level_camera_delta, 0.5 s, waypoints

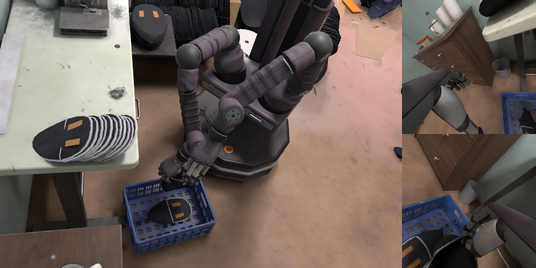R 101 1414 771, -6 100 6, -79 -1 -62, 0, tips 16 37 140, 23 47 143, 7 45 141, -13 42 136, -28 45 121. L 169 1047 632, 0 100 0, 59 0 81, 114, tips 15 24 137, 21 -109 141, 4 -109 141, -13 -110 136, -28 -111 118. Camera 1739, 14 80 59, 98 -17 0

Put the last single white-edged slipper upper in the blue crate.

R509663450494481506500t504538480i495474485m498488494r500501500
